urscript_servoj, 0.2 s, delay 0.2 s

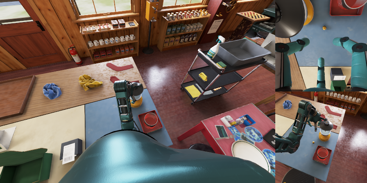R joints 7 18 118 -15 -98 -163, 486 -76 1080, 1 0 -100, -86 51 -1, 63, tips 0 -40 152, 35 20 152, -34 20 152. Torso joints 825. Camera 99 -22 1710, 55 -18 -81, -31 -95 0
servoj([0.1150, 0.3156, 2.0586, -0.2650, -1.7074, -2.8527])
rq_move(147)
set_thumb([0.000, -0.040, 0.152])
set_index([0.035, 0.020, 0.152])
set_middle([-0.034, 0.020, 0.152])
set_torso([0.825])

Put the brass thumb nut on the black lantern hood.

servoj([0.0858, 0.1292, 1.9213, -0.2704, -1.4042, -2.7648])
rq_move(146)
set_middle([-0.034, 0.019, 0.152])
